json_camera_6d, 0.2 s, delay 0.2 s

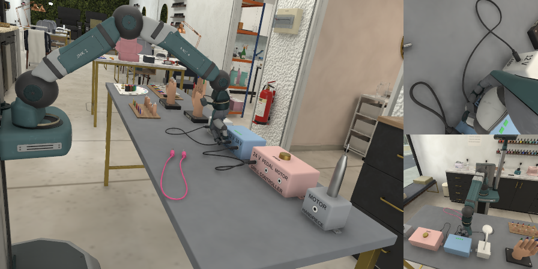R 83 37 1082, 32 93 -20, -30 30 90, 0, tips 17 37 106, 19 53 109, 7 45 63. Base. Camera 396, 14 -94 -32
{"arm": {"position": [0.083, 0.037, 1.082], "rotation": [-0.898, 0.228, -0.376, -0.301, 0.304, 0.904], "gripper": 0.000, "thumb": [0.017, 0.037, 0.106], "index": [0.019, 0.053, 0.109], "middle": [0.007, 0.045, 0.063]}, "base": [0.000, 0.000, 0.000]}

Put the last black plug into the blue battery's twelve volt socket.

{"arm": {"position": [0.070, 0.022, 1.082], "rotation": [-0.894, 0.231, -0.383, -0.308, 0.303, 0.902], "gripper": 0.014, "thumb": [0.017, 0.027, 0.106], "index": [0.017, 0.067, 0.108], "middle": [0.006, 0.043, 0.074]}, "base": [0.000, 0.000, 0.000]}
